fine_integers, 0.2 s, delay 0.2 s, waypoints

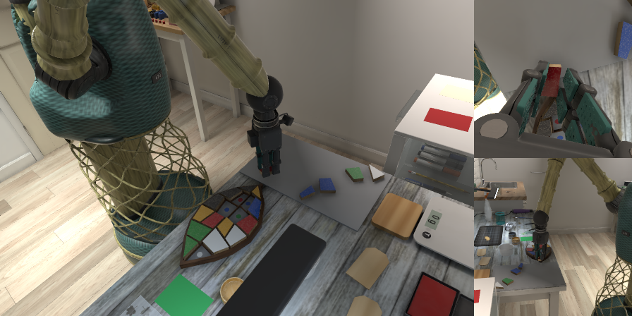R 659 -198 69, 1 1 -100, 62 -79 0, 23. Camera 867 -812 668, -34 68 -65, 93 36 -10
65941,-19849,6856,-29658,-10275,-133,2300

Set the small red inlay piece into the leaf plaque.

61558,-28117,6322,-27600,-14956,-53,1649
